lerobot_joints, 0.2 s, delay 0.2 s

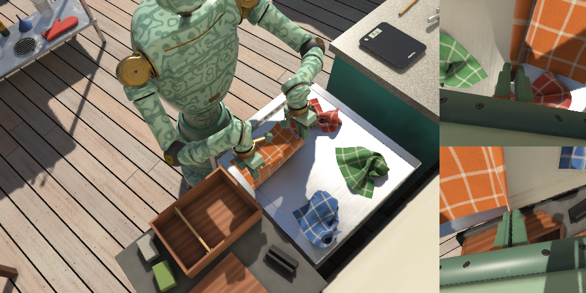R joints 51 10 -33 104 131 163 56, 537 -121 101, 31 0 -95, 95 0 31, 2. L joints 68 25 -58 103 96 -130 18, 535 112 100, 31 -1 -95, -95 -1 -31, 8. Torso joints 307. Base. Camera 901 -427 1177, -43 23 -87, 63 77 -10
{"right_j1.pos": 51.4, "right_j2.pos": 10.0, "right_j3.pos": -32.5, "right_j4.pos": 103.5, "right_j5.pos": 130.7, "right_j6.pos": 163.0, "right_j7.pos": 55.5, "right_grip.pos": 2, "left_j1.pos": 68.2, "left_j2.pos": 24.7, "left_j3.pos": -58.0, "left_j4.pos": 102.7, "left_j5.pos": 96.1, "left_j6.pos": -129.9, "left_j7.pos": 17.9, "left_grip.pos": 7, "t1.pos": 306.7, "forward.pos": 0.0, "left.pos": 0.0, "turn_left.pos": 0.0}

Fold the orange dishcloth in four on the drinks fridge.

{"right_j1.pos": 49.2, "right_j2.pos": 12.7, "right_j3.pos": -34.8, "right_j4.pos": 111.1, "right_j5.pos": 130.8, "right_j6.pos": 162.6, "right_j7.pos": 59.5, "right_grip.pos": 0, "left_j1.pos": 67.2, "left_j2.pos": 27.1, "left_j3.pos": -59.4, "left_j4.pos": 110.5, "left_j5.pos": 94.2, "left_j6.pos": -130.4, "left_j7.pos": 22.7, "left_grip.pos": 4, "t1.pos": 306.9, "forward.pos": 0.0, "left.pos": 0.0, "turn_left.pos": 0.0}
